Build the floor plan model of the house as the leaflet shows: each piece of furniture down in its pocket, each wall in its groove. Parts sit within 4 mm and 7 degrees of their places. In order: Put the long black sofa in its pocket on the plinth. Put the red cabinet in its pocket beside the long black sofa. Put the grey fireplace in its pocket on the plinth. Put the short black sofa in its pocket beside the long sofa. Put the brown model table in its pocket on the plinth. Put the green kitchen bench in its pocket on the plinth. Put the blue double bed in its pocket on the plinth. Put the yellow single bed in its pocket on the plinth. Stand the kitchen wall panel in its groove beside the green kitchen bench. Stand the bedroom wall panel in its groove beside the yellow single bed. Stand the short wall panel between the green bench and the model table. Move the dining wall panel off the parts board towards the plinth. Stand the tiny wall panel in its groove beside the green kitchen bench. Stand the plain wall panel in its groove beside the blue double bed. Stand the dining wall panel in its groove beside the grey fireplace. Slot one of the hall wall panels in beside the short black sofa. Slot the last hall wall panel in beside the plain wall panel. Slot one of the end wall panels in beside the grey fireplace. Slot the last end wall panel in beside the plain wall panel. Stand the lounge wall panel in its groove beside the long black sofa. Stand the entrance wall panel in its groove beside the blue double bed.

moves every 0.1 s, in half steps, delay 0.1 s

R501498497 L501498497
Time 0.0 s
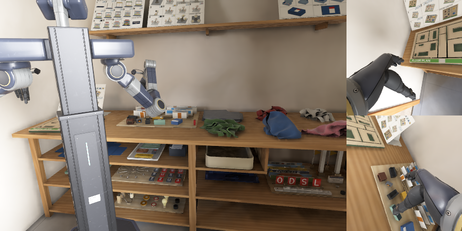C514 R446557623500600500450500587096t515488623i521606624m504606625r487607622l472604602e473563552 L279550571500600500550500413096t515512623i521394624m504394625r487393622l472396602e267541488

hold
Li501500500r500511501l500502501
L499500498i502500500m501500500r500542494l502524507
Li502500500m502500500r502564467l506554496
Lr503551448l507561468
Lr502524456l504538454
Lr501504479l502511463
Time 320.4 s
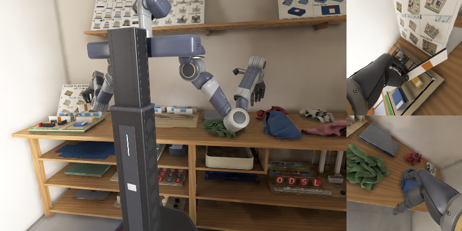C514 R608557543500600500541500591096t515488623i521606624m504606625r487607622l472604602e567563480 L338575657499600496592500461001t515461624i523445626m506444625r489457556l478458551e384561583

L406498450498466501500
L407500452499470503500
L408500454499474503500
L416506456498474501500
L430512462500474500500
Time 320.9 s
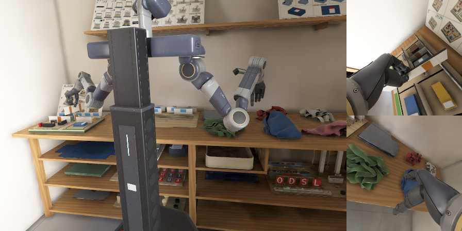C514 R608557543500600500541500591096t515488623i521606624m504606625r487607622l472604602e567563480 L311576644500600495599500490001t515461624i523445626m506444625r489457556l478458551e376555582

L457512475501480502500
L483510489501486502500
L496504497
hold
L501498497
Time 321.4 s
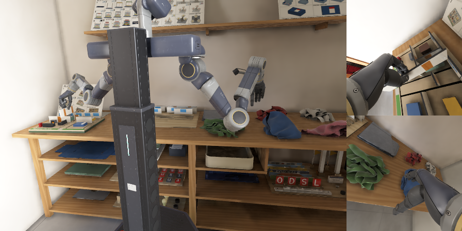C514 R608557543500600500541500591096t515488623i521606624m504606625r487607622l472604602e567563480 L303579640500600495600500504001t515461624i523445626m506444625r489457556l478458551e374551583

hold
hold
hold
L506502494501496506500
L513506491504494512500
L511508492
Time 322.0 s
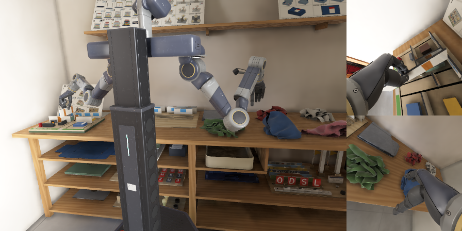C514 R607557543500600500541500591096t515488623i521606624m504606625r487607622l472604602e567563480 L304579640498600495600502505001t515461624i523445626m506444625r489457556l478458551e375553582

L503508496502500504500
L499516498e500504491
L499528498500502500500
L496532497500512500500
L493530499498522501500
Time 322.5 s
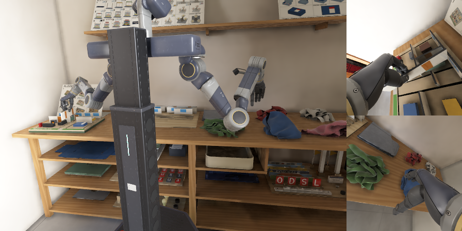C514 R608557543500600500541500591096t515488623i521606624m504606625r487607622l472604602e567563480 L305584639494600497600506506001t515461624i523445626m506444625r489457556l478458551e376556579

L494530501497520504500
L498532501497512504500
L500524500t501488496i499508497m500506497r500499500
L501512497
L501506497501502502500
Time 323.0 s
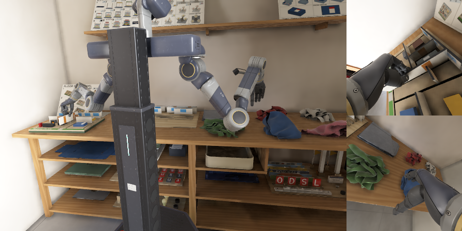C514 R608557543500600500541500591096t515488623i521606624m504606625r487607622l472604602e567563480 L304592640492600496599508492001t515461624i524445626m506444625r489457556l478458551e378560576

L499504498
L498502496500504500500
L499500498500506500500
L497498499
L497498499500504500500
